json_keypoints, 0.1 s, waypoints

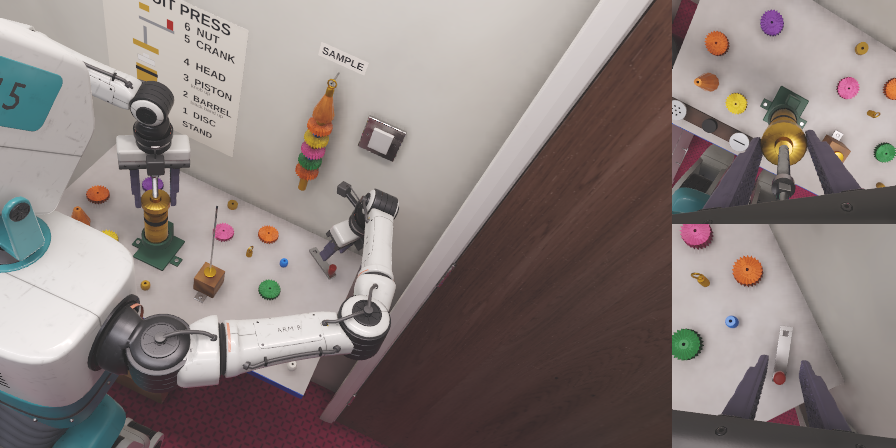R 560 -399 79, 15 21 -97, 82 -57 0, 42. L 397 -14 202, 0 0 -100, 58 -81 0, 59. Base. Camera -226 -420 1091, 65 3 -76, 33 -91 24
{"right": {"points": [541.9, -424.3, 195.1, 534.2, -381.3, 79.1, 585.2, -416.6, 79.3]}, "left": {"points": [397.0, -14.3, 321.7, 419.8, -46.2, 201.7, 373.8, 17.6, 201.8]}, "base": [0.0, 0.0, 0.000]}

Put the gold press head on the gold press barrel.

{"right": {"points": [541.8, -424.3, 195.1, 534.1, -381.3, 79.2, 585.1, -416.6, 79.3]}, "left": {"points": [397.2, -13.5, 318.6, 416.8, -41.7, 198.6, 377.1, 14.1, 198.6]}, "base": [0.3, 0.0, 0.000]}
